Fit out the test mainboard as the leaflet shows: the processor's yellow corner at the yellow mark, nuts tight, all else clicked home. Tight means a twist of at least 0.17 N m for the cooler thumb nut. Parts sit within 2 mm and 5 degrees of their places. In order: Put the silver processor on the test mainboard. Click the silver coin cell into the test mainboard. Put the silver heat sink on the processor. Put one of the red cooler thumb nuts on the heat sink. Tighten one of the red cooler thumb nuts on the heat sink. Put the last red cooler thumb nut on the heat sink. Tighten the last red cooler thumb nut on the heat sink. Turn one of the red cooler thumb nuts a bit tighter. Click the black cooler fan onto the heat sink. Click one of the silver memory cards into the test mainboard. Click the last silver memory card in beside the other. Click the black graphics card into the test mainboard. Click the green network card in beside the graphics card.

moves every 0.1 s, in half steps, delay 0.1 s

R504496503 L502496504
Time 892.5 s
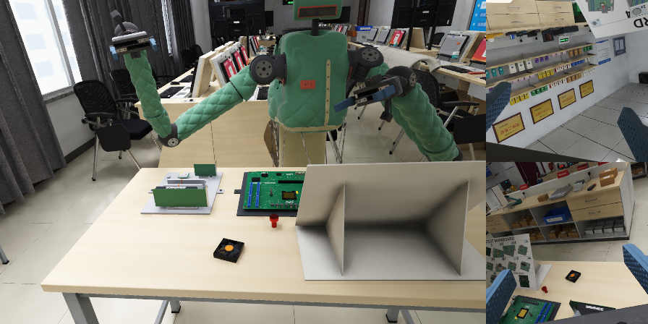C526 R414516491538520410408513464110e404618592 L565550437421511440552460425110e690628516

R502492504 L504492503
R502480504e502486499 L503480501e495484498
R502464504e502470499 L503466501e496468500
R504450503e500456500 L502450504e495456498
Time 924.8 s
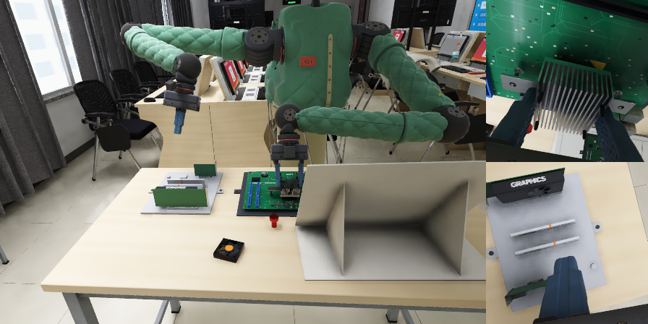C526 R438580483478592467403481513000e380506604 L527618451496589454600500491057e655580475

L501510502
L503508501
hold
hold
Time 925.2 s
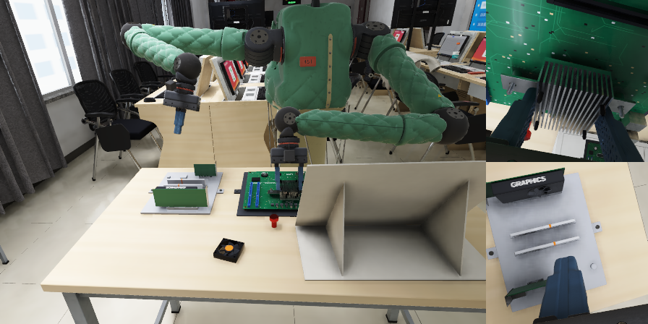C526 R438580483478592467403481513000e381506604 L527620451496589454600500491057e655581476

hold
L501498502500500500511
hold
hold
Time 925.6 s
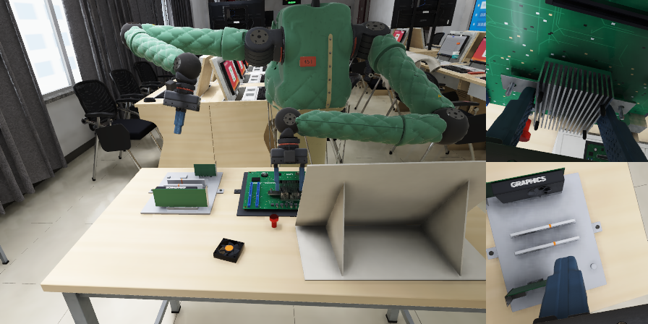C526 R438580483478592467403481513000e381506604 L527621451496589454600500491068e655581476

hold
L503482501
L503454501
L494434487508500503476
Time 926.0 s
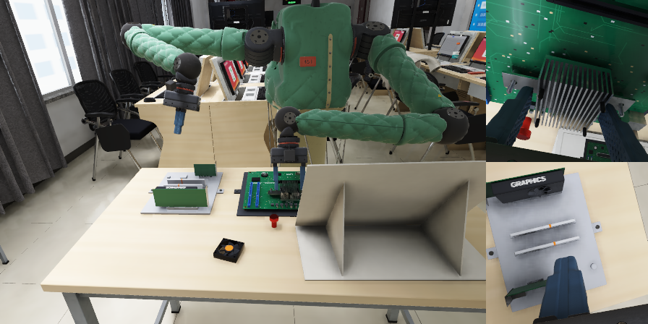C526 R438580483478592467403481513000e380506604 L527617450496589454600500491068e655579475

L480430463519502506500
L469446437528502506500
L459468417529502506500
L458494411530502501500
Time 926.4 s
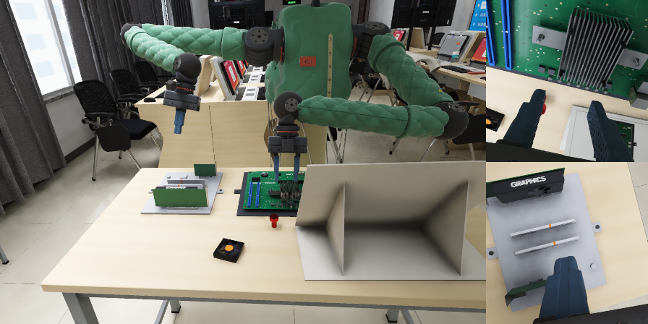C526 R438580483477592467403481513000e380506604 L520607438492595470599505490044e648575472

L463510416530502494500
L469518428531500491500
L478520446529500490500
L486524462522500491500
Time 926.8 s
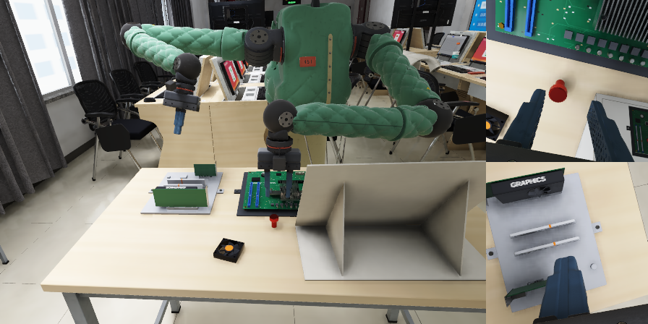C526 R438580483478592467403481513000e381506604 L514610423497600492600502491044e634571470

L490524476515500495500
L496518488508500498500
L500508496
hold
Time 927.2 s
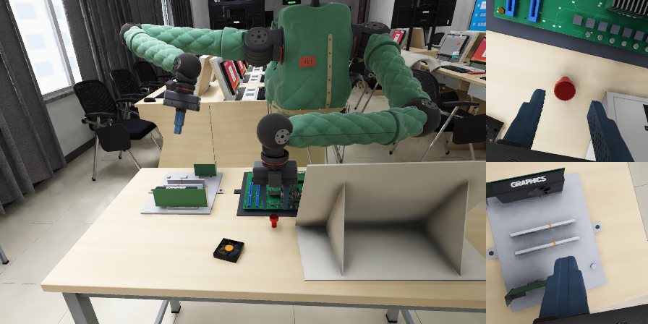C526 R438580483477592467403481513000e381506604 L512615419500600500600500491044e628571470

hold
hold
hold
L501520502
L499542503499500498500
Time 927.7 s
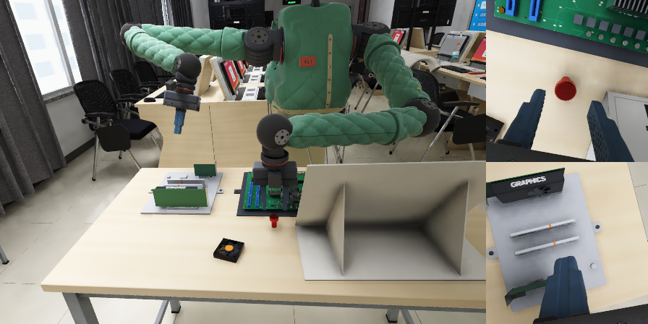C526 R438580483478592467403481513000e381506604 L512615419500600500600500491044e628571470

L499548503
L501534502
L503516501
hold
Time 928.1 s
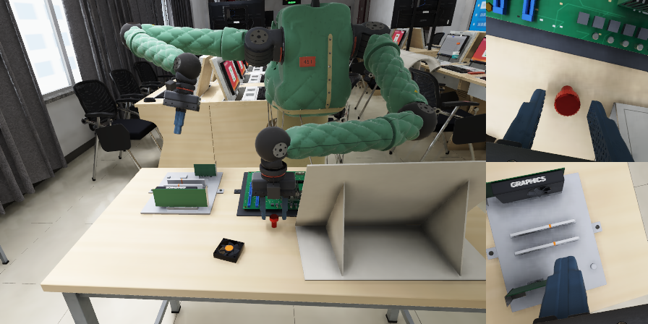C526 R438580483478592467403481513000e381506604 L511624419501600500600499491044e627575472

hold
L502496504500500500460
L501498502500500500460
L501498502500500500460
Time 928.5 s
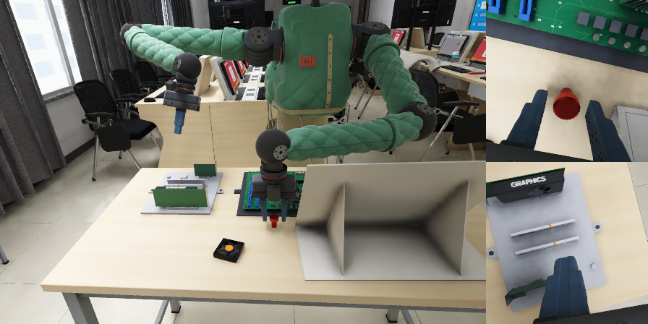C526 R438580483477592467403481513000e381506604 L511624419501600500600499491024e627575472

hold
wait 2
L504472512497498504500
L502446526494494505500
L502436555488490508500
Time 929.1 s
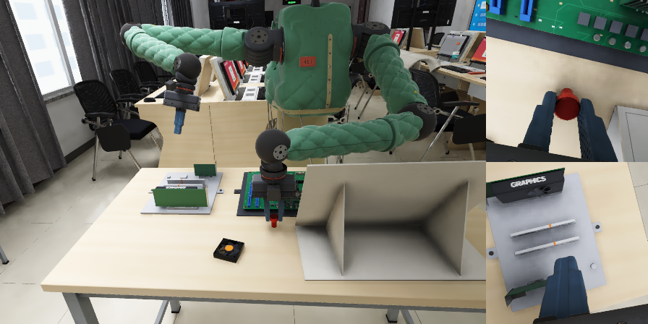C526 R438580483478592467403481513000e381506604 L512621420499600499600500492024e629574471

L502444586489486510500
L506462606497484504500e517528512
L504474612507484496500e499526512
L504488603512486492500e495496498
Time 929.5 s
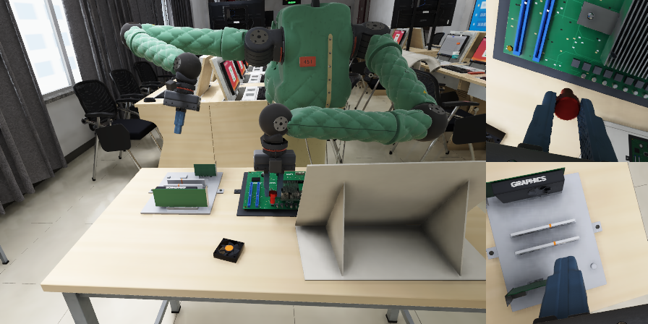C526 R438580483477592467403481513000e381506604 L512611438496600493600504502024e635578473

L506494584512490492500e499464485
L506504553509494496500e501460484
L504510527e499472489
L502508508
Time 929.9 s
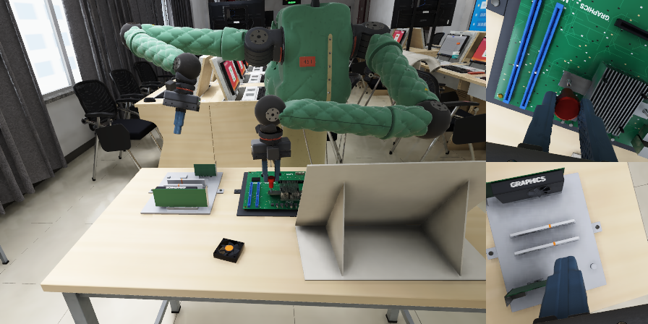C526 R438580483478592467403481513000e380506603 L513612453500600499600500508024e637571470

hold
L501498502
hold
hold
L502504504
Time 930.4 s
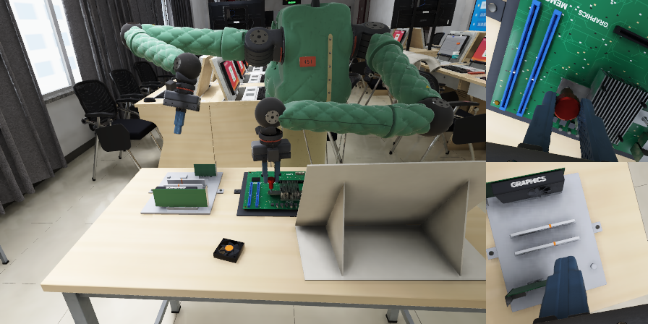C526 R438580483478592467403481513000e381506604 L513613453500600500600500508024e637571470

L500510504
L502510504
L501508502
L501506502
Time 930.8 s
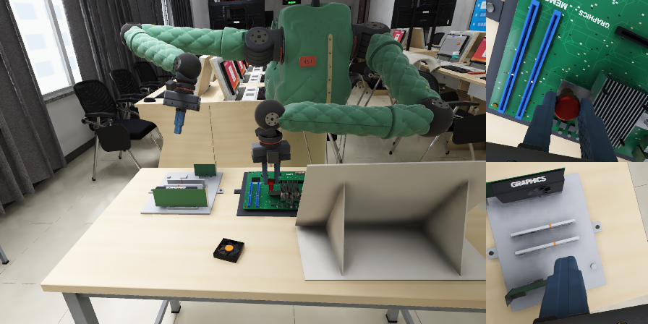C526 R438580483478592467403481513000e381506604 L513615453500600499600500508024e637572470

L501504502
L502502504
L502502504
hold
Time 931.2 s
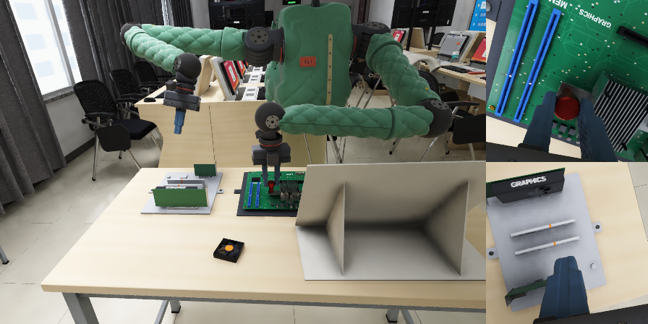C526 R438580483478592467403481513000e381506604 L513616453500600500600500508024e637572470

hold
L502502504500546500500
L502502504500592500500
L502502504500614500500
L502502504500614500500
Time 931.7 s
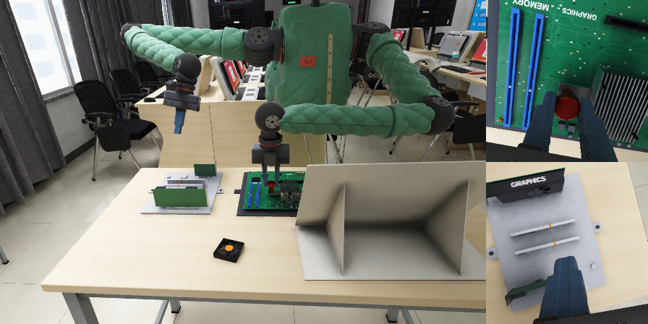C526 R438580483477592467403481513000e381506604 L513616453500600500595500469024e638567468

L502502504500616500500
L502502504502616499500
L502502504502614499500
L502502504500616500500
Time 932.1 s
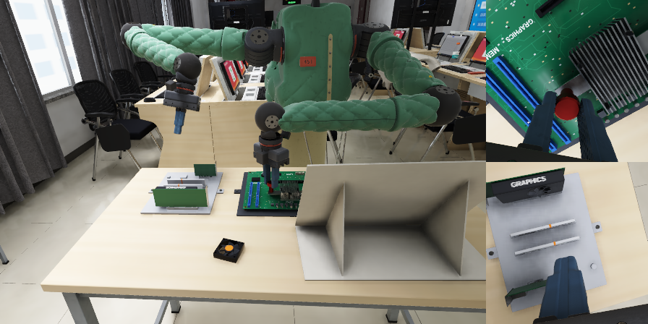C526 R438580483477592467403481513000e381506604 L513616453500600500542500409024e638559466

L502502504500616500500
L502502504500616500500e487482495
L502502504500616500500
L502502504500616500500
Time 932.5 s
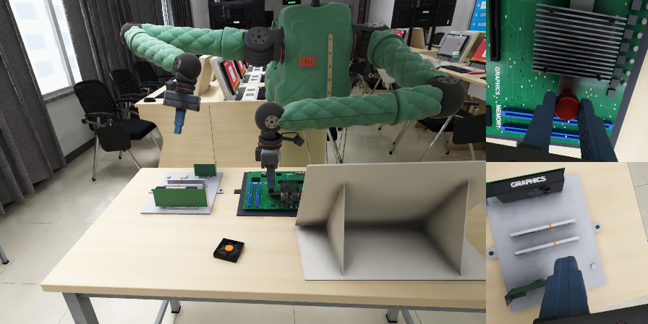C526 R438580483477592467403481513000e381506604 L513616453500600500463500407024e638553465

L502502504500616500500
L502502504502614499500
L502502504501616497500
L502502504500616500500
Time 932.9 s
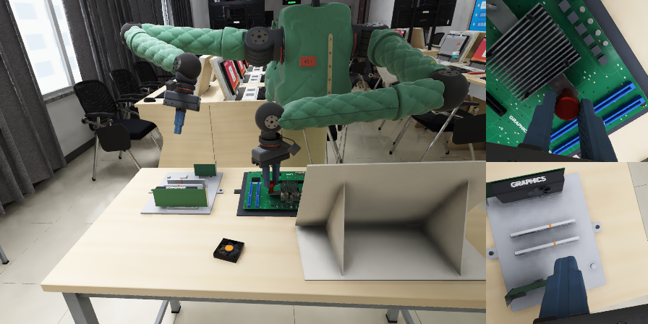C526 R438580483477592467403481513000e380506604 L513616453500600500407500462024e638547464

L502502504500616500500
L502502504500614500500
L502502504502616499500
L502502504502616499500
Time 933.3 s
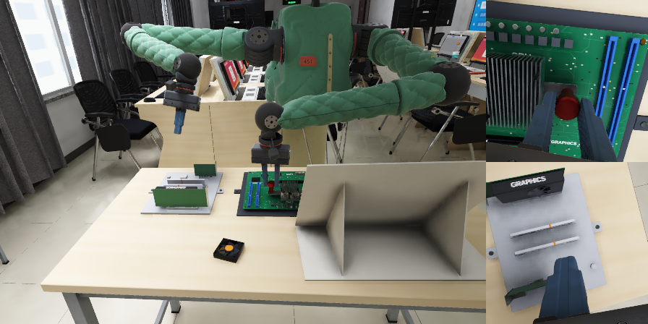C526 R438580483477592467403481513000e380506604 L513616453500600500409500542024e638543463

L502502504500614500500
L502502504500608500500
L502502504500568500500
L502502504500530500500
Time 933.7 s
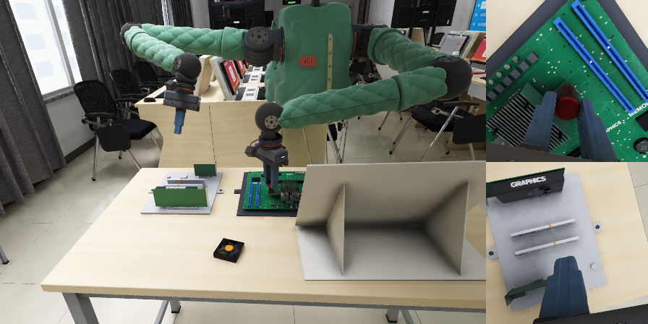C526 R438580483478592467403481513000e380506604 L513616453500600500464500593024e637540462

hold
hold
L502502504500500500510
L502502504500500500508
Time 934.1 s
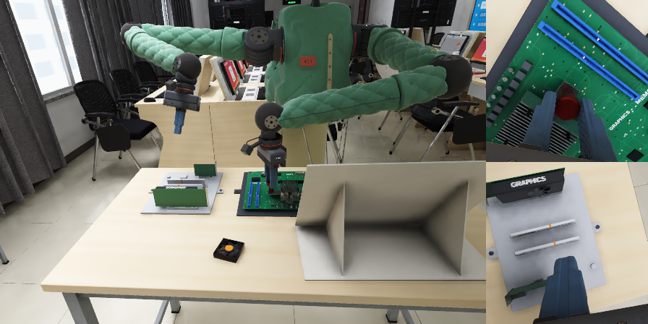C526 R438580483478592467403481513000e380506604 L513616453500600500469500595024e637539462

hold
hold
L503496501500492500500
L503494501500456500500
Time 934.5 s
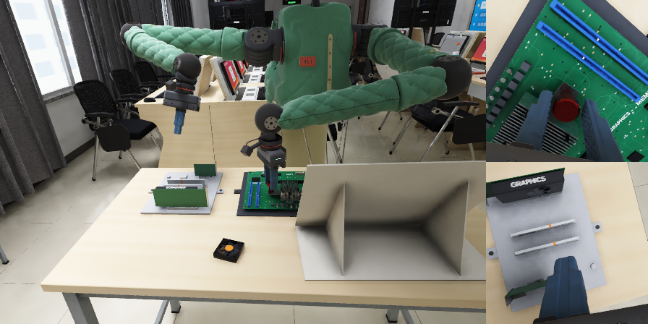C526 R438580483478592467403481513000e380506604 L512617453500600500469500595032e637540463

L502496504500414500500e490524503
L502498504498392501500
L501498502498386501500
L503496501500388500500
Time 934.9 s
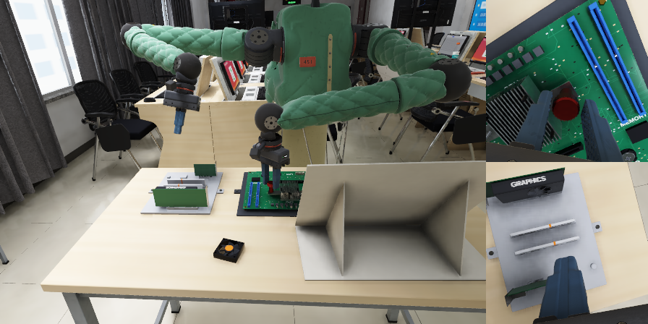C526 R438580483478592467403481513000e381507604 L513617453500600500420500560032e638543463

L503498501500386500500
L501498502500388500500
L501496502498388501500
L502496504498388501500e492532506
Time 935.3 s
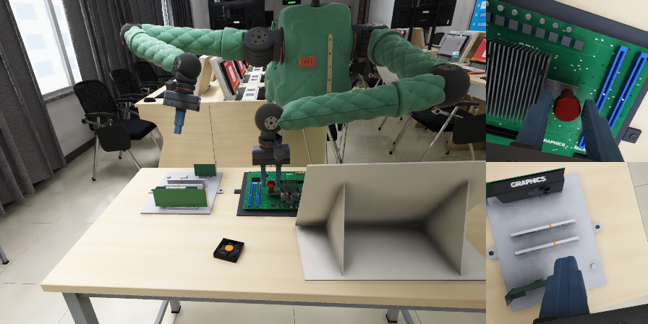C526 R438580483478592467403481513000e381507604 L512617453500600500401501484032e638547464

L504496503498384501500
L503498501500386500500
L503500501500388500500
L501498502498388501500
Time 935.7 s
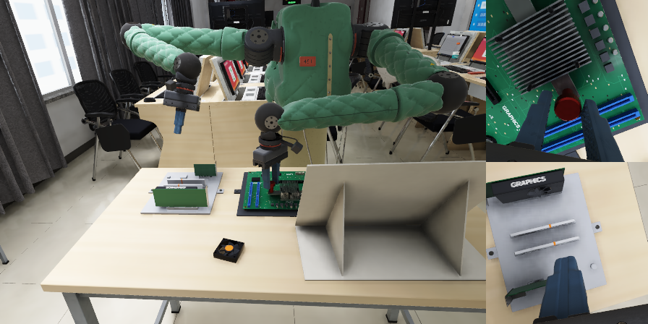C526 R438580483477592467403481513000e381506604 L513616453501600500445500417032e638553465

L502498504498386501500
L502496504500386500500
L501496502500386500500
L503498501498388501500e487540511
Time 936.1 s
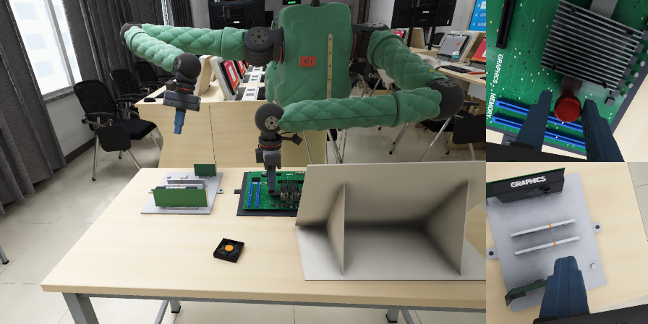C526 R438580483478592467403481513000e381506604 L513616453500600500522500403032e638559466

L503498501498386501500
L502498504500386500500
L501496502500388500500
L502498504500386500500
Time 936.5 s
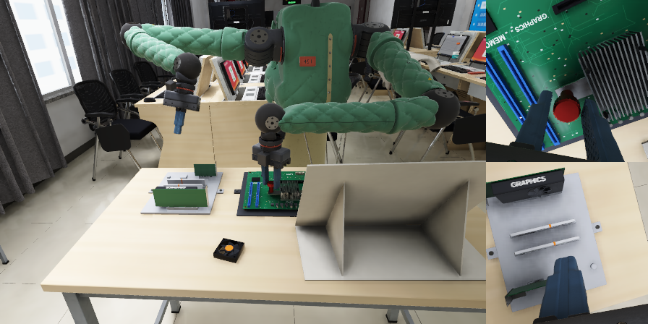C526 R438580483478592467403481513000e380506604 L513616453500600500586500449032e638566468

L501496502497388499500
L501498502497388499500
L501496502498394501500
L502498504500432500500
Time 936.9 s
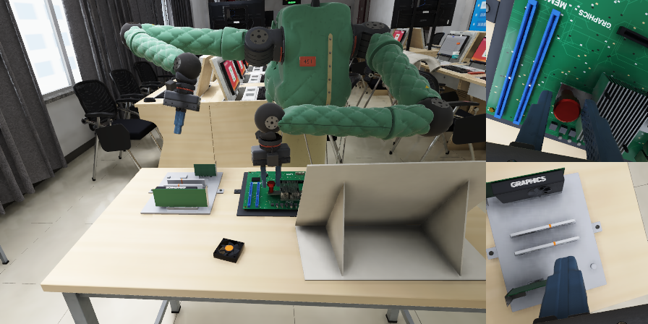C526 R438580483478592467403481513000e381506604 L513616453501600500596500527032e637574471

L501496502500474500500
L501498502500496500500
L504498503500500500469
hold
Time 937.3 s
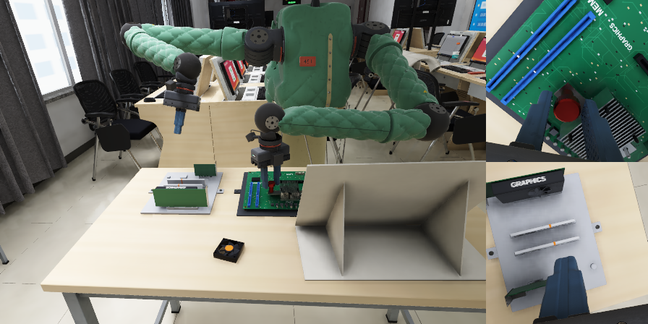C526 R438580483478592467403481513000e380506604 L512617453500600500588500547032e637575472

hold
hold
L501496502500508500500
L501496502500546500500
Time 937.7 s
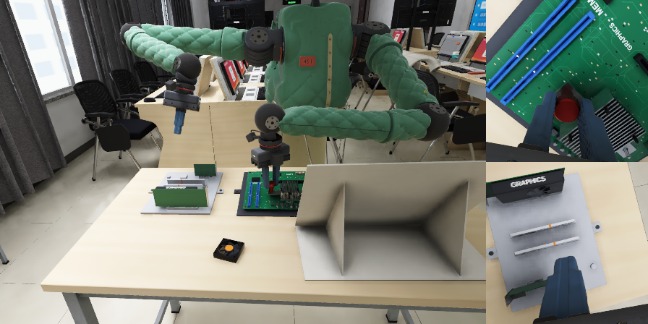C526 R438580483478592467403481513000e380506604 L513617453501600500589500546023e637575472

L501496502500586500500e495474489
L501496502500608500500
L501496502500614500500
L501496502500614500500
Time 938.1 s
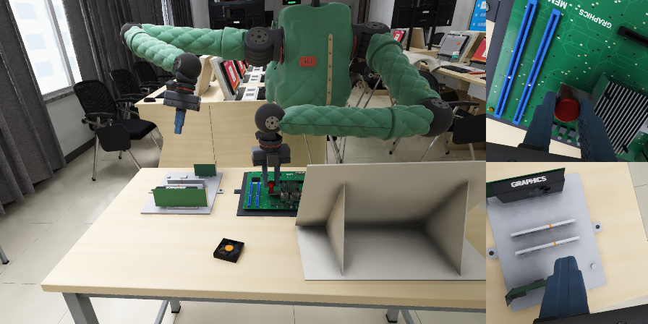C526 R438580483478592467403481513000e381506604 L513617453500600500599500487023e638568469

L501496502500612500500
L501496502500614500500
L501496502502616499500
L501496502502614499500
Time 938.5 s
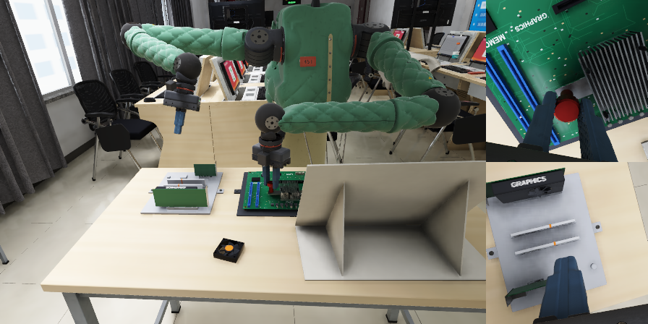C526 R438580483478592467403481513000e381506604 L513617453500600500558499419023e638560466

L501496502500612500500
L501496502500614500500
L502496504500612500500e487482495
L500496504500614500500
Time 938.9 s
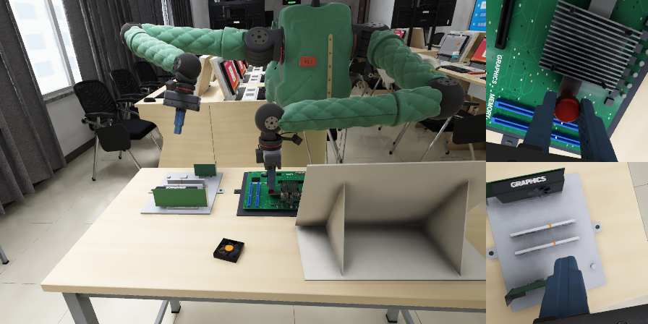C526 R438580483478592467403481513000e381506604 L513617453501600500482500402023e638554465

L500496504502614499500
L500496504502614499500
L500496504502614499500
L502496504502614499500
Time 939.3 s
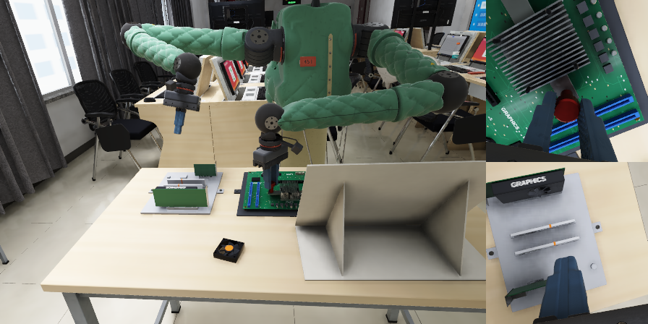C526 R438580483477592467403481513000e381506604 L513617453500600499416500446023e638548464

L502496504502614499500
L502496504502612499500
L502496504501612497500
L502496504501614497500
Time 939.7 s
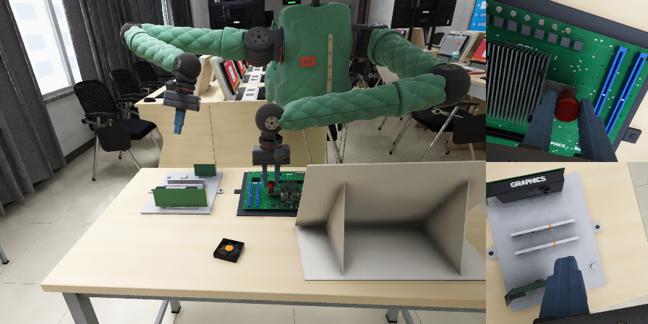C526 R438580483478592467403481513000e381506604 L513617453500600500403500523023e638544463

L502496504501614497500
L502496504499614498500
L502496504500606500500
L502496504500568500500
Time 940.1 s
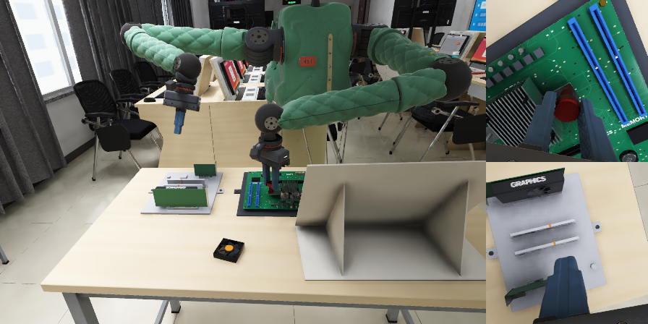C526 R438580483478592467403481513000e381506604 L512617453500600500450500587023e637540463

hold
L502496504500504500500
hold
hold
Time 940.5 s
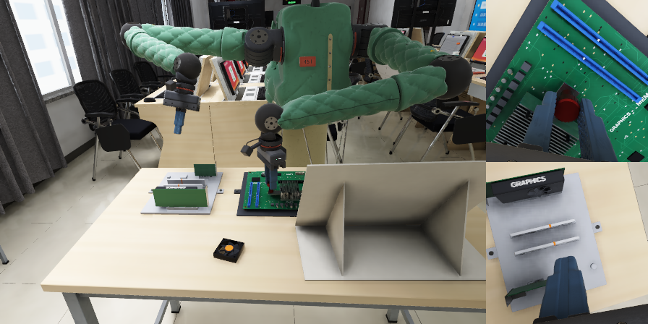C526 R438580483478592467403481513000e381506604 L512617453500600500469500595023e637540462

L502496504500500500510
L502496504500500500508
hold
hold
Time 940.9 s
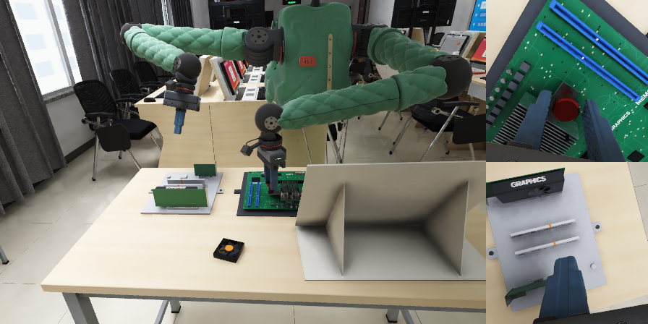C526 R438580483478592467403481513000e381506604 L512617453500600500469500595031e637540462

L503496501500492500500
L503496501500454500500
L503496501500412500500
L502498504500390500500e493528504
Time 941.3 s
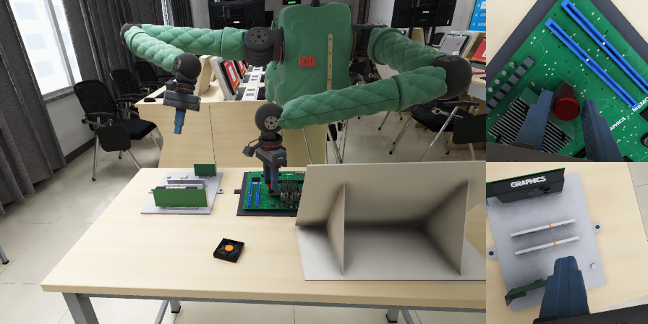C526 R438580483478592467403481513000e381506604 L513616453500600500442500581031e637541463

L501498502498386501500
L501498502498386501500
L503496501500388500500
L504496503500386500500
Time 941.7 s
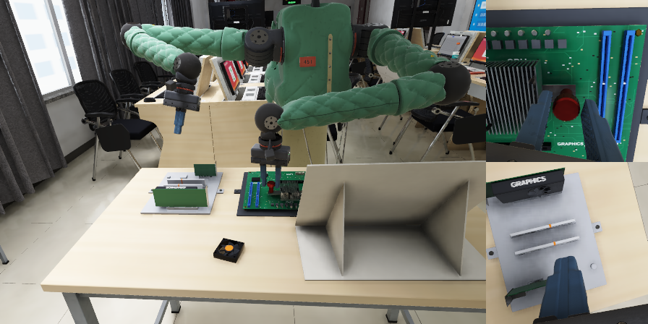C526 R438580483478592467403481513000e381506604 L513617453500600500401500513031e638545463

L501496502500388500500
L501498502498386501500
L503498501498388501500e492534506
L504496503500388500500
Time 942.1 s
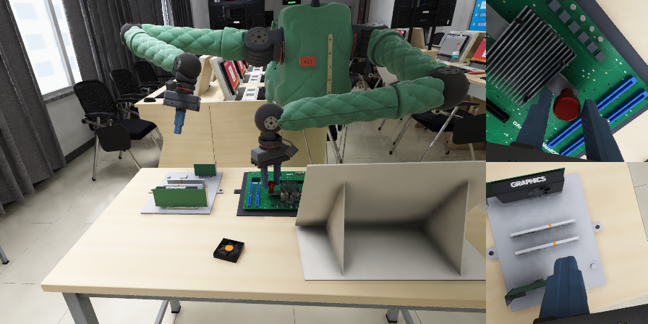C526 R438580483478592467403481513000e381506604 L513616453500600500422500437031e638550464

L502498504500388500500
L501496502498388501500
L501496502498386501500
L504498503500388500500
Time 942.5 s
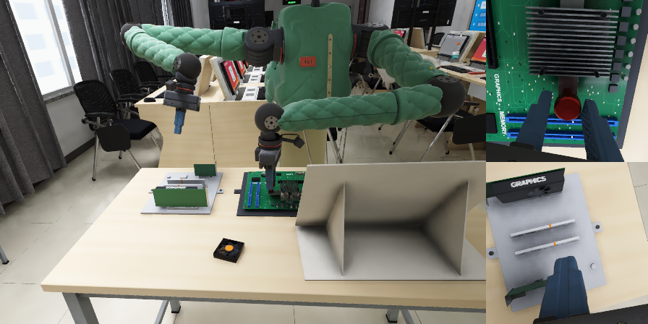C526 R438580483478592467403481513000e381506604 L513616453500600500491500400031e638555465

L503498501500384500500
L501498502500386500500
L501496502497386499500e487538511
L501496502497386499500
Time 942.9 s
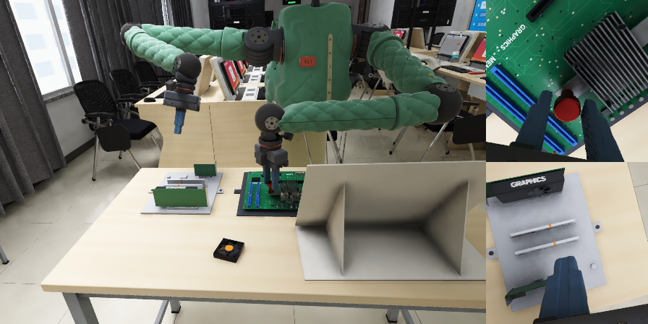C526 R438580483478592467403481513000e381506604 L513616453500600500567500426031e638562467

L502498504500386500500
L501498502498388501500
L502498504498386501500
L502496504498386501500
